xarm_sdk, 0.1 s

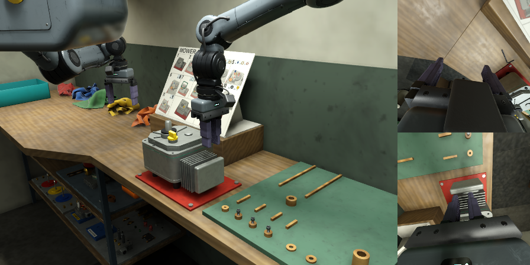R 322 -215 175, 0 0 -100, -87 48 0, 22. L 590 229 193, 0 0 -100, 0 -100 0, 94. Base. Camera -512 -499 521, 88 34 -34, 34 -94 -4
right.set_servo_cartesian([321.5, -214.5, 174.8, -180.0, 0.3, -119.0])
right.set_gripper_position(201)
left.set_servo_cartesian([590.3, 229.3, 192.7, 179.9, 0.0, 0.0])
left.set_gripper_position(850)
base.move(0.0, 0.0, 0.0)

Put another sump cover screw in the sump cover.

right.set_servo_cartesian([278.4, -252.4, 173.8, -180.0, 0.3, -102.0])
left.set_servo_cartesian([590.1, 229.4, 192.5, 180.0, 0.0, 0.0])
base.move(-0.1, -0.1, 0.0)
